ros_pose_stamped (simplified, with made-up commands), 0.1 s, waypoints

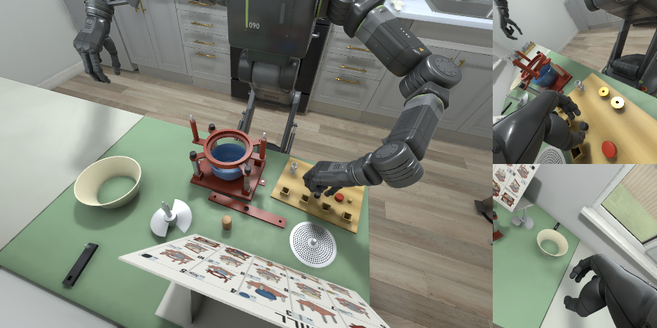R 413 -373 231, 0 0 -100, 100 -1 0, 34, tips 15 22 124, 24 71 125, 7 71 125, -10 40 66, -22 39 60. L 463 292 48, 0 0 -100, 27 96 0, 28, tips 15 -25 125, 24 -68 126, 6 -68 125, -10 -40 66, -21 -39 60. Base. Camera 866 191 562, -62 -19 -76, -32 95 3
right_pose: {position: {x: 0.4127, y: -0.3729, z: 0.2311}, orientation: {x: 0.711, y: 0.703, z: 0.000, w: 0.000}}
right_gripper: {position: 0.0337}
right_thumb: {thumb_x: 0.0153, thumb_y: 0.0222, thumb_z: 0.1245}
right_index: {index_x: 0.0237, index_y: 0.0710, index_z: 0.1253}
right_middle: {middle_x: 0.0067, middle_y: 0.0708, middle_z: 0.1252}
right_ring: {ring_x: -0.0099, ring_y: 0.0399, ring_z: 0.0657}
right_little: {little_x: -0.0216, little_y: 0.0386, little_z: 0.0596}
left_pose: {position: {x: 0.4629, y: 0.2925, z: 0.0477}, orientation: {x: -0.134, y: -0.991, z: -0.001, w: 0.002}}
left_gripper: {position: 0.0282}
left_thumb: {thumb_x: 0.0147, thumb_y: -0.0251, thumb_z: 0.1248}
left_index: {index_x: 0.0238, index_y: -0.0682, index_z: 0.1256}
left_middle: {middle_x: 0.0061, middle_y: -0.0685, middle_z: 0.1255}
left_ring: {ring_x: -0.0100, ring_y: -0.0402, ring_z: 0.0658}
left_little: {little_x: -0.0210, little_y: -0.0389, little_z: 0.0596}
base: {forward: 0.0000, left: 0.0000, turn_left: 0.000}

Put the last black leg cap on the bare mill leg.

right_pose: {position: {x: 0.4126, y: -0.3731, z: 0.2309}, orientation: {x: 0.708, y: 0.706, z: 0.000, w: 0.000}}
right_gripper: {position: 0.0344}
right_thumb: {thumb_x: 0.0155, thumb_y: 0.0222, thumb_z: 0.1244}
right_index: {index_x: 0.0238, index_y: 0.0709, index_z: 0.1252}
right_middle: {middle_x: 0.0067, middle_y: 0.0709, middle_z: 0.1252}
right_ring: {ring_x: -0.0100, ring_y: 0.0399, ring_z: 0.0656}
right_little: {little_x: -0.0211, little_y: 0.0391, little_z: 0.0593}
left_pose: {position: {x: 0.4629, y: 0.2928, z: 0.0239}, orientation: {x: -0.127, y: -0.992, z: 0.001, w: -0.001}}
left_gripper: {position: 0.0292}
left_thumb: {thumb_x: 0.0149, thumb_y: -0.0250, thumb_z: 0.1248}
left_index: {index_x: 0.0248, index_y: -0.0692, index_z: 0.1257}
left_middle: {middle_x: 0.0061, middle_y: -0.0691, middle_z: 0.1255}
left_ring: {ring_x: -0.0101, ring_y: -0.0413, ring_z: 0.0651}
left_little: {little_x: -0.0207, little_y: -0.0388, little_z: 0.0597}
base: {forward: -0.0002, left: 0.0001, turn_left: 0.000}
